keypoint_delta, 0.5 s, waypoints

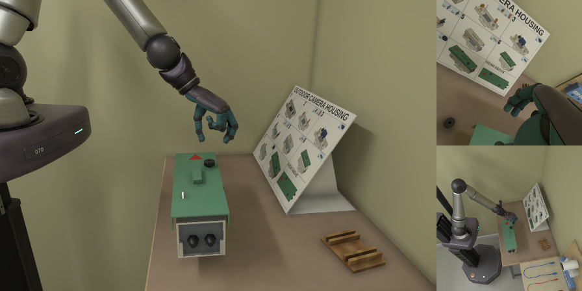R -12 256 738, 0 100 0, 100 0 -7, 46, tips 15 16 125, 23 78 125, 6 78 125, -10 40 66, -22 39 59. Base. Camera 455, 0 35 93, 100 0 0

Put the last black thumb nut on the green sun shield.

R503502520509501455492501546t500500500i500500500m500500500r500500500l500500499 B500500500
